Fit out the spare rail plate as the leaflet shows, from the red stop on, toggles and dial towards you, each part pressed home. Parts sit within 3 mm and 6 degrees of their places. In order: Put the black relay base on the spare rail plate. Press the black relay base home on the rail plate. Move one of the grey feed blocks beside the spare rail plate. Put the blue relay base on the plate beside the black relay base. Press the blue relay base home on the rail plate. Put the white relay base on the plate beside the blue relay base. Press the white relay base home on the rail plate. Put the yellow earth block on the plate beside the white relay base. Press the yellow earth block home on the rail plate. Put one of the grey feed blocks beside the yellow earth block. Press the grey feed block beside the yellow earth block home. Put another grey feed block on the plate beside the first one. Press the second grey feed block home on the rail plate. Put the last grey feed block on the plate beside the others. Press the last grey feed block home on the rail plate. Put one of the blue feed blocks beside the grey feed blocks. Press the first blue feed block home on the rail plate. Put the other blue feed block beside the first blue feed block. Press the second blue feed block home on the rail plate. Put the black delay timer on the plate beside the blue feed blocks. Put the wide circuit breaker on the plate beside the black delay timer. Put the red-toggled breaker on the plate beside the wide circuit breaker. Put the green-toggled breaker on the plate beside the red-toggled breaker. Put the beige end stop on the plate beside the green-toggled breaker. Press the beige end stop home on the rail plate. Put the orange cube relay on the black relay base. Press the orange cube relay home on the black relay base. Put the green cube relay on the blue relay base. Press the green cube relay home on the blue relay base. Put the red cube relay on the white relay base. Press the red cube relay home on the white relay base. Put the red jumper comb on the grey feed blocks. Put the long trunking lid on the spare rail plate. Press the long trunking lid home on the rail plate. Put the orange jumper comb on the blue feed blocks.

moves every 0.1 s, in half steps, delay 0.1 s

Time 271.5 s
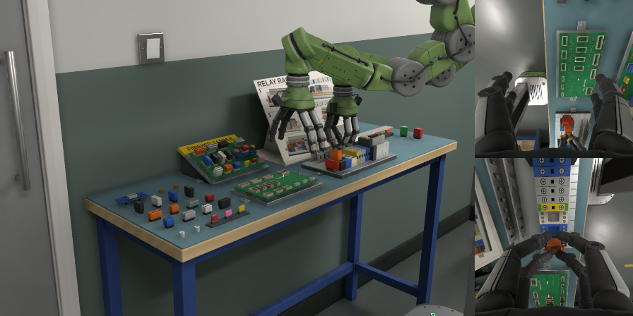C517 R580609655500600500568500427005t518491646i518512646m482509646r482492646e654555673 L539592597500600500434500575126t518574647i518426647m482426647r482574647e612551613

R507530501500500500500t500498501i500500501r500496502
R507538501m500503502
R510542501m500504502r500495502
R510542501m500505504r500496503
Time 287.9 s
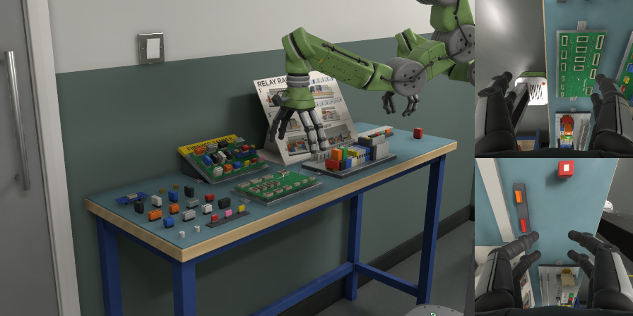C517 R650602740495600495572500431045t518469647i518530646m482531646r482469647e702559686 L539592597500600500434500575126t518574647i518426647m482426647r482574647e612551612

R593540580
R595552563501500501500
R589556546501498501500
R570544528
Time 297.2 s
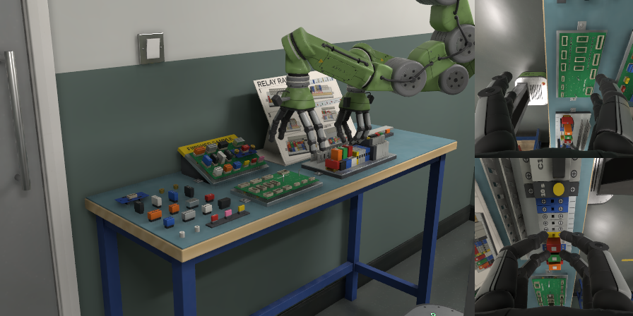C517 R590608664494600494568500427016t518485647i518517646m482516647r482487647e668562680 L539592597500600500434500575126t518574647i518426647m482426647r482574647e612551613

R503500500t500505500i500495500m500495500
R503504500i500495500m500496500
R503508500t500506498i500491497m500491497r500509496
R503514500t500501500i500498500m500499500r500500499
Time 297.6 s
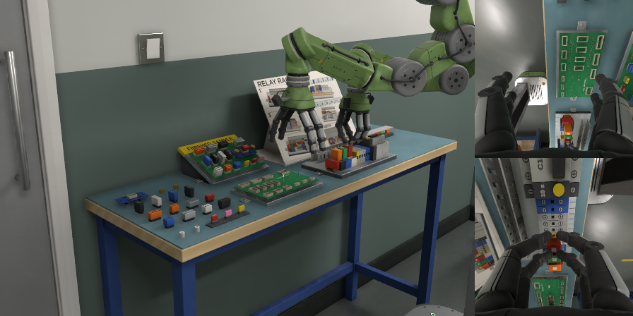C517 R590609664494600494568500427004t518490646i518511646m482510647r482491647e668563680 L539592597500600500434500575126t518574647i518426647m482426647r482574647e612551613

R503518500t500499500r500498500
R504522501t500498501
R507528501r500495502
R507536501501500499500r500495503
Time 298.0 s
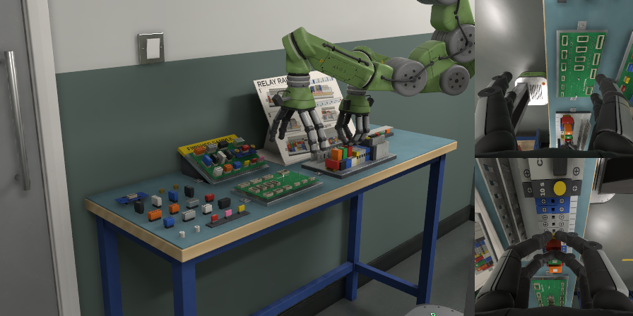C517 R590610664493600494568500427003t518491646i518509646m482508645r482494644e669563680 L540591597500600500434500575126t518574647i518426647m482426647r482574647e612551613

R506538500m500503502r500494504
R506538500m500503503r500494505
Rm500503504r500493506
Rm500504504r500492506
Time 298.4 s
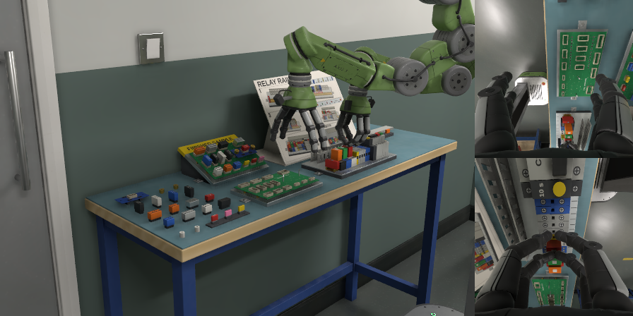C517 R590611664491599493568502427003t518490647i518509646m482508644r482494643e669564680 L540591597499600500434500575126t518574647i518426647m482426647r482574647e612551613

R506538500m500504505r500491507
R506536500t500496500i500504500m500508505r500486507
R504516501t500491500i500510500m500516505r500478507
R503496503m500518504r500475506
R506480511m500520504r500473506
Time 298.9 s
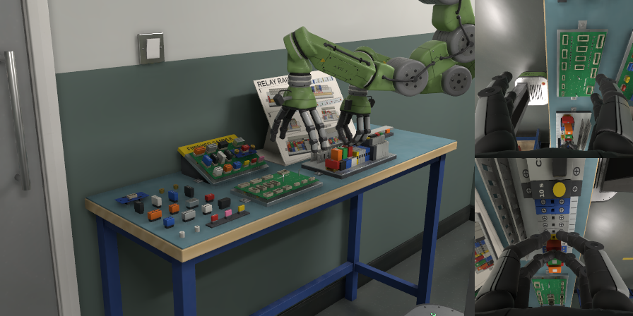C517 R590610664491599493568501427011t518486647i518513646m482508645r482493644e669564680 L540591597499600500434500575126t518574647i518426647m482426647r482574647e612551612

R515470525t500498500m500516502
R530462550501500499500m500500499r500503498
R544464572503500497500m500493498r500511497
R553476592r500511497e539492526 Le499502499
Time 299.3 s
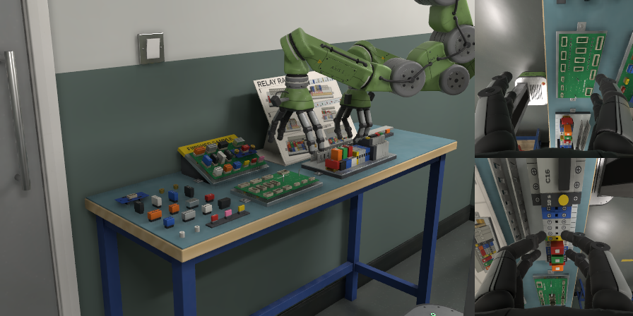C517 R592605669494600494568500427022t518481647i518519646m482527649r482470650e671563681 L539592597500600500434500575126t518574647i518426647m482426647r482574647e612551612

R556490603503498497500
R558500610m500498499
R557504612503500497500
R557506612
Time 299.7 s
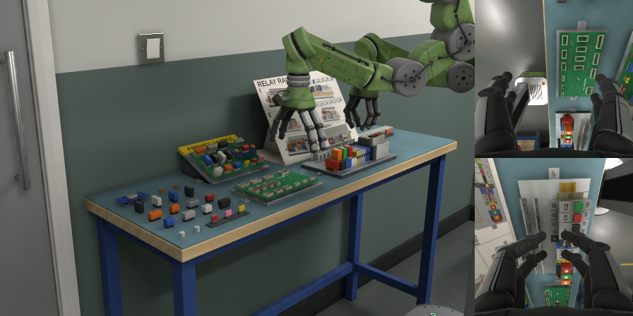C517 R603602689495600495569500427022t518481647i518519646m482520647r482480647e680562687 L539592597500600500434500575126t518574647i518426647m482426647r482574647e612551612

R560510612504500496500
R562518612
R561524610504500496500
R561532610
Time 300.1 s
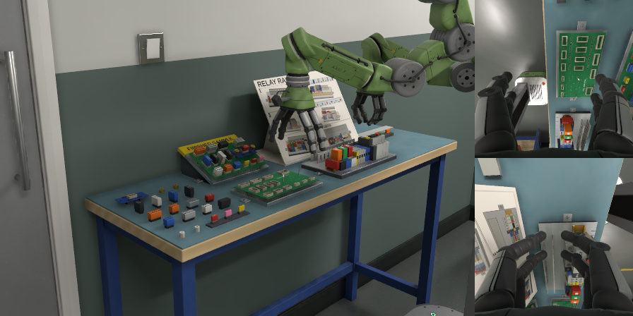C517 R615604712497600497569500427022t518481647i518519646m482519646r482480647e687563691 L539592597500600500434500575126t518574647i518426647m482426647r482574647e612551612

R560538612504500498500
R559540612504500498500
R557536609506500497500
R554532600
